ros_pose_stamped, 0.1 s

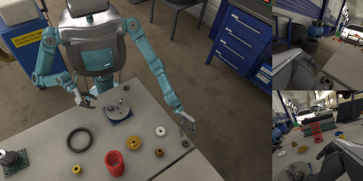R 461 -69 121, 17 80 -58, 98 -21 0, 29, tips 15 16 124, 15 77 125, 6 44 74. L 749 404 49, 76 -29 -57, -36 -93 0, 30, tips 15 -16 124, 15 -77 125, 6 -44 74. Base. Camera 1084 30 1011, -58 14 -80, 24 97 0
right_pose: {position: {x: 0.4608, y: -0.0690, z: 0.1206}, orientation: {x: -0.691, y: -0.560, z: -0.354, w: 0.289}}
right_gripper: {position: 0.0292}
right_thumb: {thumb_x: 0.0150, thumb_y: 0.0162, thumb_z: 0.1242}
right_index: {index_x: 0.0148, index_y: 0.0771, index_z: 0.1250}
right_middle: {middle_x: 0.0065, middle_y: 0.0437, middle_z: 0.0738}
left_pose: {position: {x: 0.7485, y: 0.4038, z: 0.0485}, orientation: {x: 0.872, y: -0.163, z: 0.454, w: 0.083}}
left_gripper: {position: 0.0296}
left_thumb: {thumb_x: 0.0149, thumb_y: -0.0161, thumb_z: 0.1241}
left_index: {index_x: 0.0150, index_y: -0.0774, index_z: 0.1252}
left_middle: {middle_x: 0.0059, middle_y: -0.0439, middle_z: 0.0745}
base: {forward: 0.0000, left: 0.0000, turn_left: 0.000}

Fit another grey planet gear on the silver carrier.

right_pose: {position: {x: 0.4610, y: -0.0687, z: 0.1206}, orientation: {x: -0.691, y: -0.560, z: -0.354, w: 0.289}}
right_gripper: {position: 0.0298}
right_thumb: {thumb_x: 0.0152, thumb_y: 0.0157, thumb_z: 0.1242}
right_index: {index_x: 0.0148, index_y: 0.0770, index_z: 0.1250}
right_middle: {middle_x: 0.0065, middle_y: 0.0439, middle_z: 0.0733}
left_pose: {position: {x: 0.7521, y: 0.4015, z: 0.0415}, orientation: {x: 0.872, y: -0.163, z: 0.454, w: 0.084}}
left_gripper: {position: 0.0297}
left_thumb: {thumb_x: 0.0147, thumb_y: -0.0161, thumb_z: 0.1242}
left_index: {index_x: 0.0153, index_y: -0.0776, index_z: 0.1252}
left_middle: {middle_x: 0.0063, middle_y: -0.0439, middle_z: 0.0743}
